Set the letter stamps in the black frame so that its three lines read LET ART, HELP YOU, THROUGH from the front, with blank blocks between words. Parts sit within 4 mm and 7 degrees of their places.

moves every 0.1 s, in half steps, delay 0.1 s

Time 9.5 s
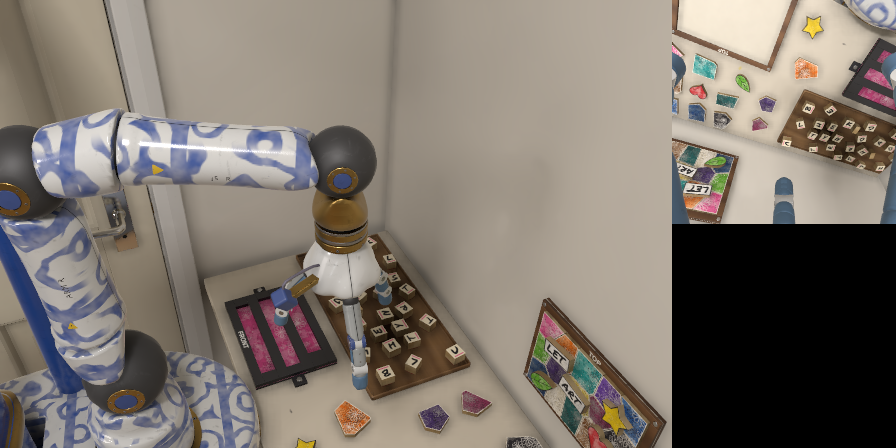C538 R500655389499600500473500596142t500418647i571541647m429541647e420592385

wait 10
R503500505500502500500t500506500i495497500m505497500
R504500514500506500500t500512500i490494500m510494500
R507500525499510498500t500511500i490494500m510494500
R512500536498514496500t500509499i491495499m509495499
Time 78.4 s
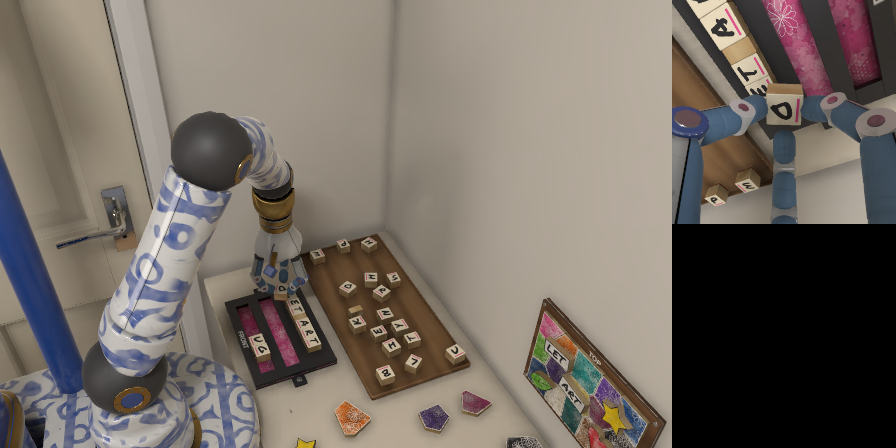C538 R468718472500600500412500548025t500478646i518512646m485509644e462603412

R437518432499438503500
R461526459497460504500
R480528481499480503500
R495524494
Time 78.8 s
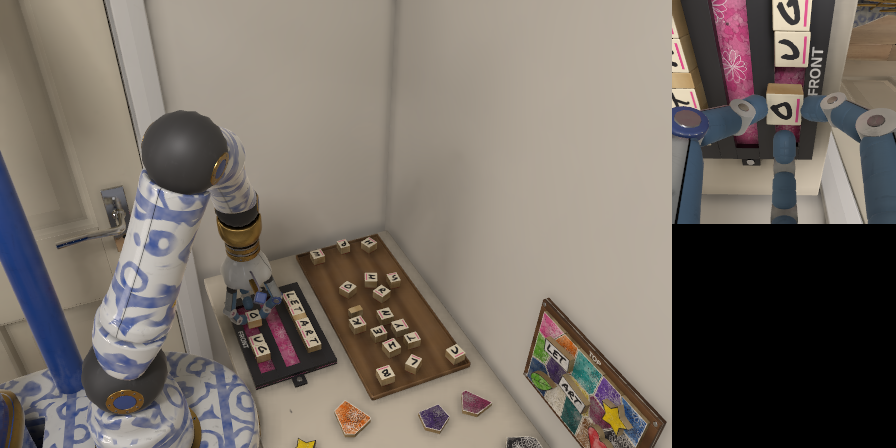C538 R456722459500600500400500510025t500478646i518512646m485509644e456599405

R499518498
Ri497493498
R500502500
hold
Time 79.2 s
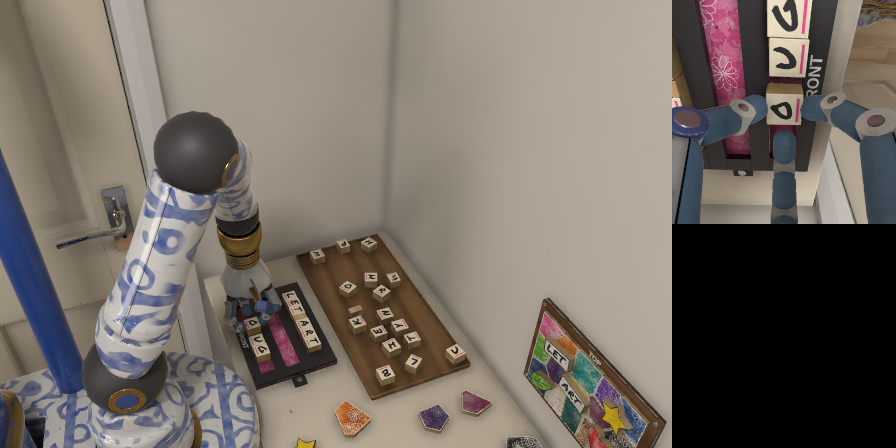C538 R456725459499600500400499508025t500478646i519511646m485509644e459600407

hold
R501502497497504499500
R503504492497508499500
R502510495
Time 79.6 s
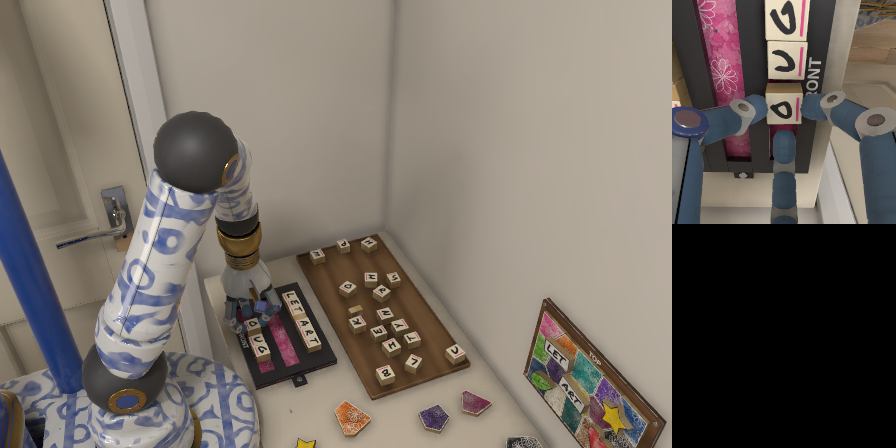C538 R456725458499600499401500510025t500478646i519511646m485509644e459600407

R501512497
R501510497
R501508497t500503499i497496498
Rt500501500i499499500
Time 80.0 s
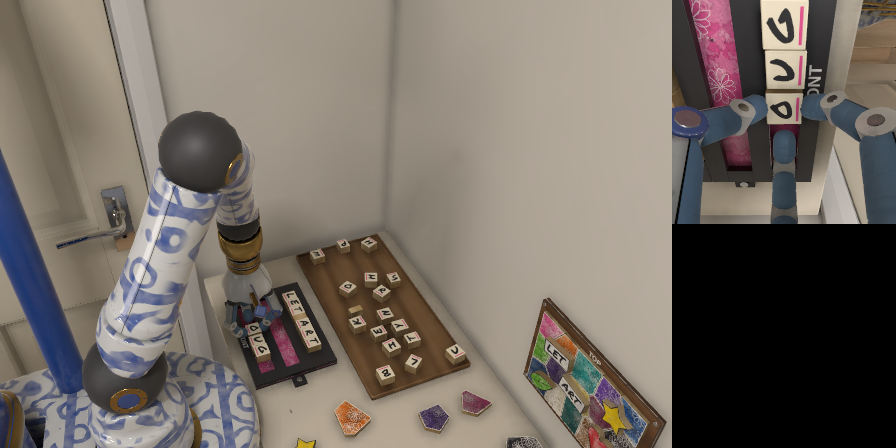C538 R457728458499600499401500512025t500478646i519511646m485509644e460601408

R502502499t500499500i501500500m499500500
Rt500499500i501500500m499501500
Rt500498499i502501499m498501500
Rt500497500i502501500m497502500
Ri502501500
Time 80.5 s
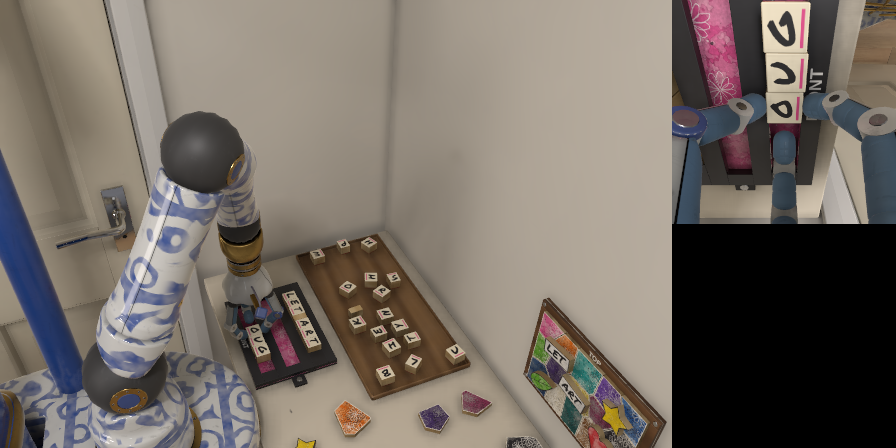C538 R457728457499600499401500512029t500476646i521512646m484510644e460601409

Ri502501500
R497492499t500499500m497502502
R497484499t500499500m496502502
R503474501500502500500m496502502
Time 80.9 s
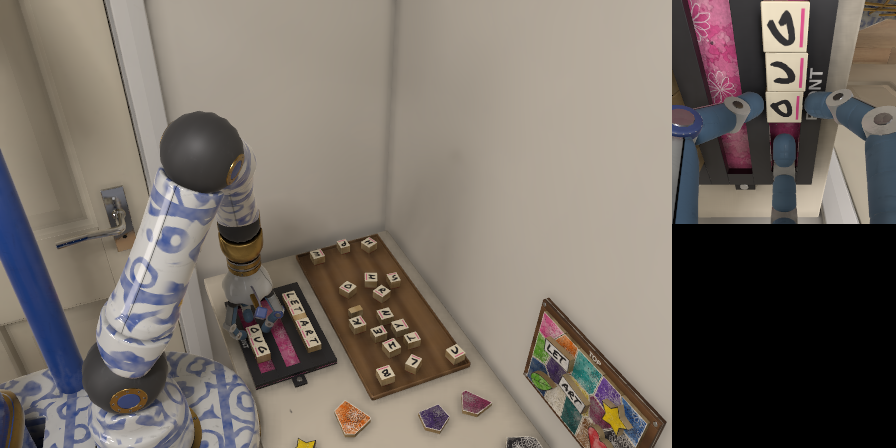C538 R457728457499600499401500512033t500474646i523513646m481511644e460601408

R509468509501508502500
R527470529504526503500
R547476553508546507500
R570486580510568513500m499500500
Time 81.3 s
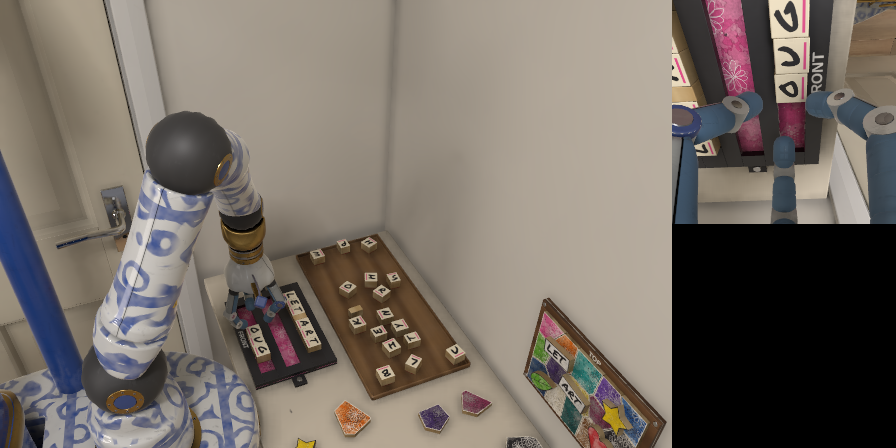C538 R459722460499600500402499521037t500473646i523514646m478513646e458599405

R587496596512584516500
R596500606513592518500
R597500609512594521500
R597502609510594526500
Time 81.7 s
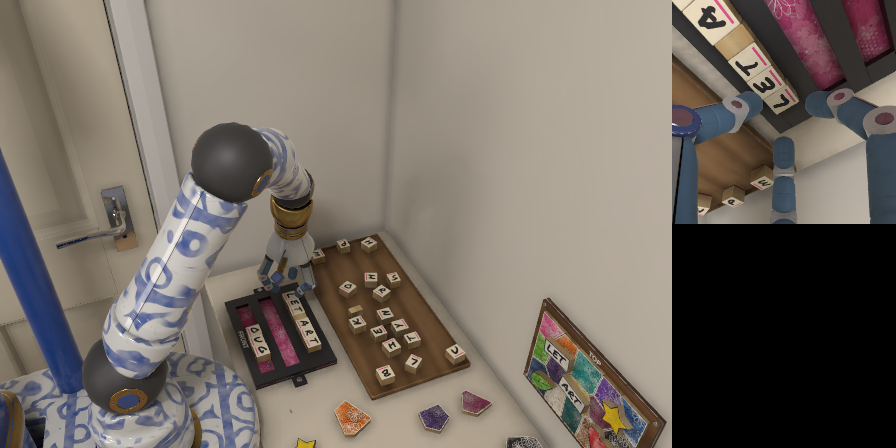C538 R476720480490599511431485571037t500473646i523513646m477513646e470607411

R597504609509594529500
R597506609506594532500
R595508608504590533500
R585512597504580531500
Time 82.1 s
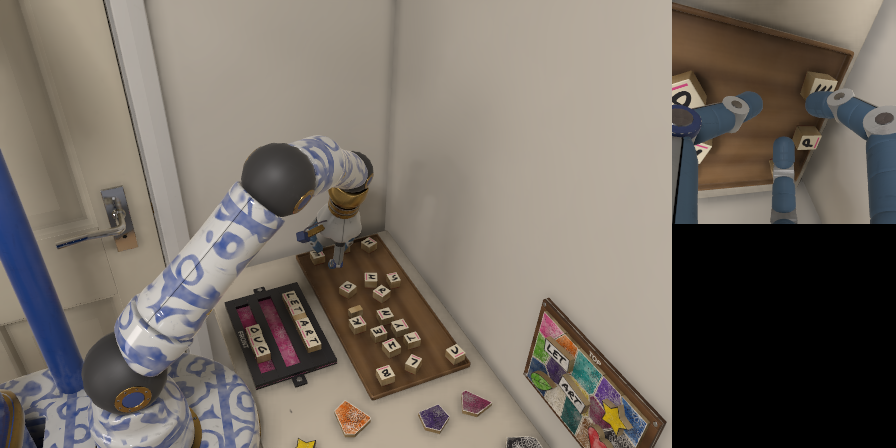C538 R496720504481595525497474596037t500473646i523513646m477513646e482621423

R571514582503566530500
R548512555503546521500
R525508530502526510500
R510502513
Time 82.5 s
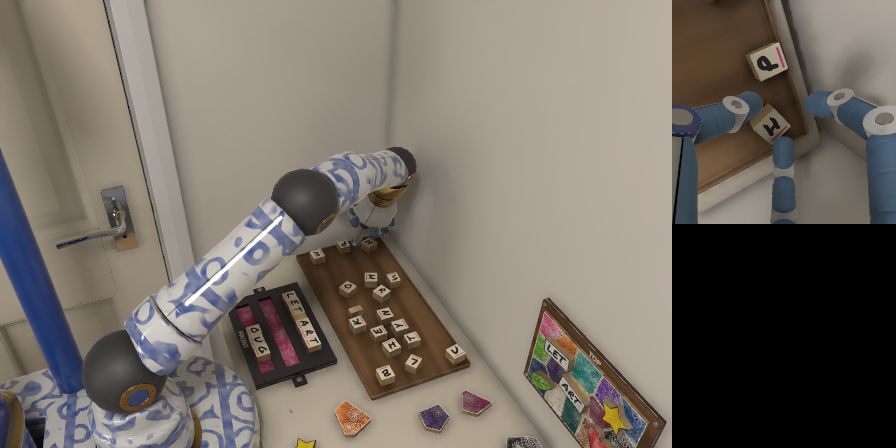C538 R511723522476590535547479586037t500473646i523513646m477513646e488638434

hold
hold
R500498500500502500500
hold
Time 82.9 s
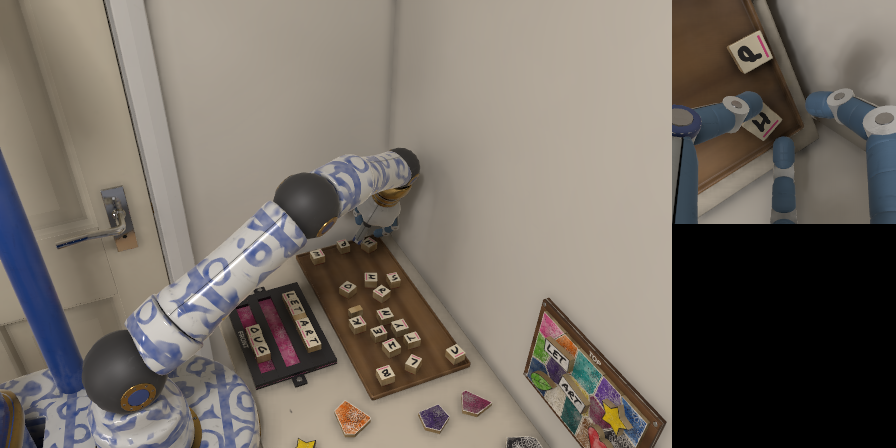C538 R513723524477590537551479583037t500473646i523513646m477513646e488640435

R500500500
hold
R498506501502498499500
R498510501
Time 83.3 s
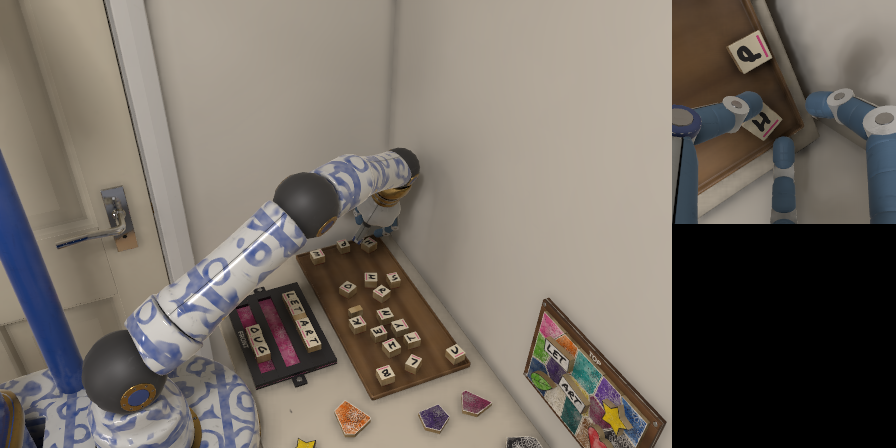C538 R513724524477590538551479583037t500473646i523513646m477513646e488640435

R498514501
R498516501t500502500i498499500m502499500
R498514501t500505500i496498500m504498500
R500508500
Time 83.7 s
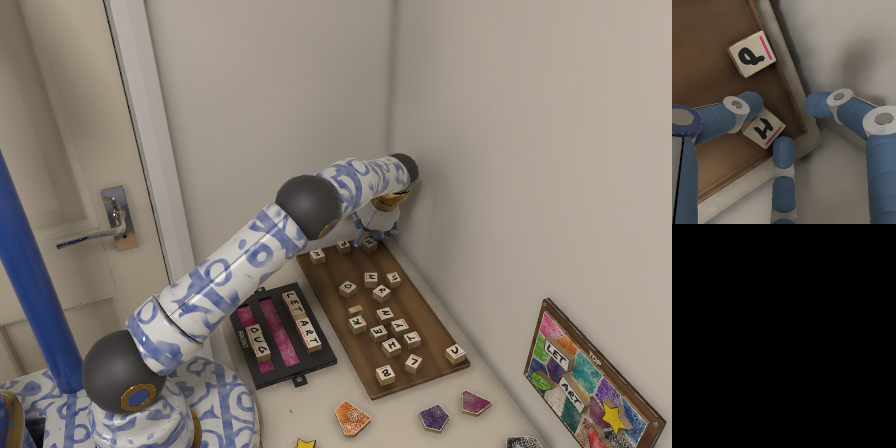C538 R512726524477590538551478583036t500474646i522513646m478513646e488641435

Rt500501500i500499500m501500500
Rt500503498i496498498m504497498
Ri496497498m505497498
Rt500504498i495497498m505496498
